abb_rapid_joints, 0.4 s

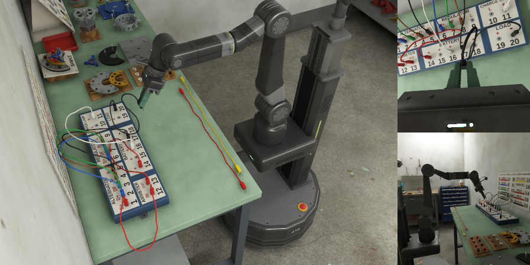R joints -1 15 73 1 62 11, 597 -54 196, 49 3 -87, -16 -98 -12, 11. Torso joints 275. Base. Camera 826 958 1146, -27 -62 -74, -91 42 -1
MoveAbsJ [-0.7,15.2,73.3,1.4,62.1,11.1], vmax, fine, tool0;
g_MoveTo 10.8;
Set_torso [274.9];
Set_base [0.0,0.0,0.0];

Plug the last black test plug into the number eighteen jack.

MoveAbsJ [3.2,19.2,82.3,3.6,33.5,-4.9], vmax, fine, tool0;
g_MoveTo 0.0;
